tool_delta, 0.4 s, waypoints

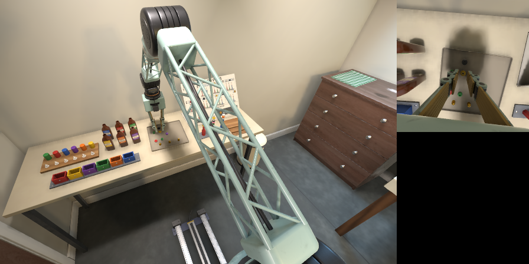R -262 756 887, 0 100 0, 94 0 34, 29. Camera 803, 0 67 74, 100 0 0

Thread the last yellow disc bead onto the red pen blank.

R500500518500500499500
